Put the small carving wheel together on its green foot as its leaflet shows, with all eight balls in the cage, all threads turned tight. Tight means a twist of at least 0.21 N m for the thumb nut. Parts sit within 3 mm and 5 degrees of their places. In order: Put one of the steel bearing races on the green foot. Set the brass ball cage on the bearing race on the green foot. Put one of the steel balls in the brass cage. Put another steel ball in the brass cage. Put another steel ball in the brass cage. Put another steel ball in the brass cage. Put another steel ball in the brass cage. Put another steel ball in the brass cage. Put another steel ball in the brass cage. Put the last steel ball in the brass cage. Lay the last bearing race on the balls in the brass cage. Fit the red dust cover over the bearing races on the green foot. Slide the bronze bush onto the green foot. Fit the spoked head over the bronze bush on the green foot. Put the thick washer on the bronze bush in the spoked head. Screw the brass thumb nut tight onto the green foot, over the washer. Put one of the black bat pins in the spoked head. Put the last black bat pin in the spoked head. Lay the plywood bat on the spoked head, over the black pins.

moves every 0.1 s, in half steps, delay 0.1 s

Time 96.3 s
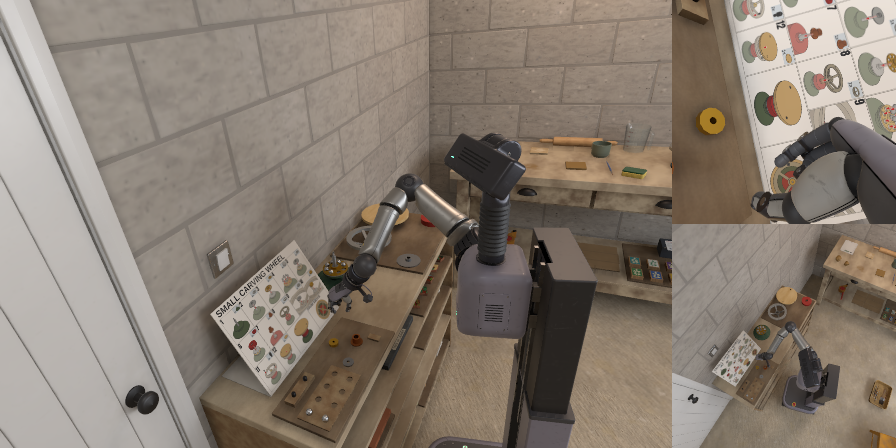C528 R479720506503598518400503496017t512518605i513560606m506537562r491534555e541635549

R482510363489482501500
R475508364489480501500
R470510366489480501500
R465510369491480500500
R460510369491482500500e444530420
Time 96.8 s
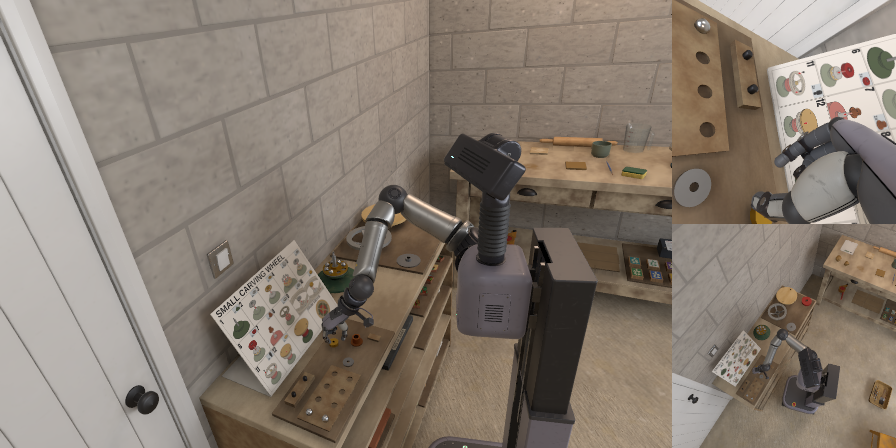C528 R474723476501599511402503482017t512518605i513560606m506537562r491534555e526637532

R456510370491482500500
R451510373492482501500
R445510375492480501500
R441512380492480501500
R441522389490480502500e472562420
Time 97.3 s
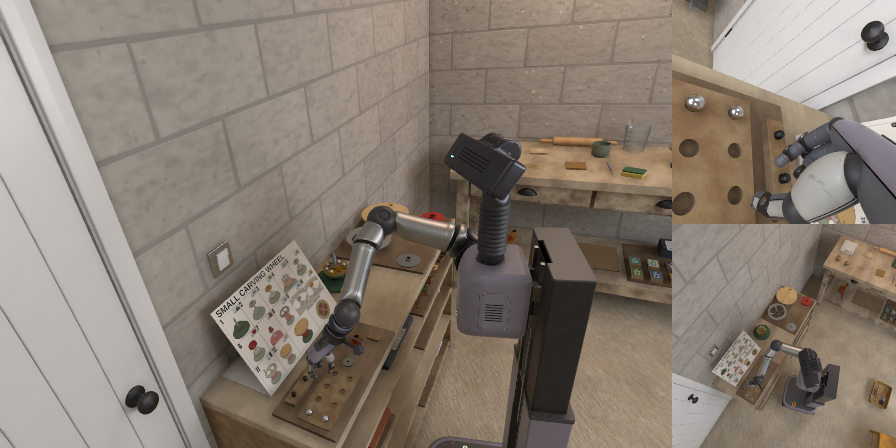C528 R464725450501600506405503469017t512518605i513560606m506537562r491534555e518644516

R445536404490482502500e477576429
R462550436492486501500e486566449
R481552469495490502500e492550473
R494538492
hold
